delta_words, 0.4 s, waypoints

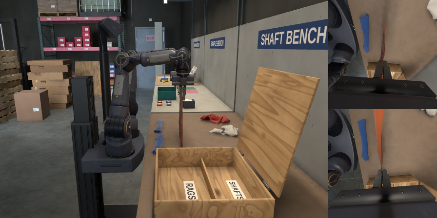R 95 256 1319, 0 100 9, 100 0 1, 2. L 95 257 1546, 1 91 -42, 100 0 2, 2. Base. Camera 1374, 0 23 97, 100 1 0

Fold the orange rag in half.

R right 7 down 12 near 1 close 2 L right 6 down 12 away 1 tipaway 0 close 2 B500500500
